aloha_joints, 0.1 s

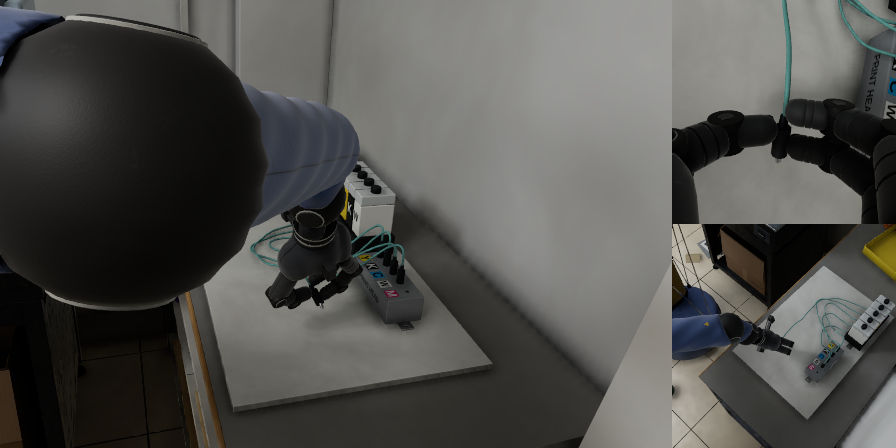R joints 87 27 -105 92 -43 -1 139, 855 73 97, 18 48 -86, 94 18 30, 6, tips 0 -17 158, 15 10 159, -15 13 160. Torso joints 811. Base. Camera 599 -711 620, 31 85 -44, 95 -31 7
[1.520, 0.465, -1.838, 1.608, -0.745, -0.017, 2.430, 0.04, 0.000, -0.017, 0.158, 0.015, 0.010, 0.159, -0.015, 0.013, 0.160, 0.811, 0.000, 0.000, 0.000]

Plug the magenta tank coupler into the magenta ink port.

[1.467, 0.524, -1.788, 1.613, -0.625, -0.036, 2.452, 0.00, 0.000, -0.012, 0.156, 0.015, 0.007, 0.158, -0.015, 0.009, 0.158, 0.810, 0.000, 0.000, 0.000]
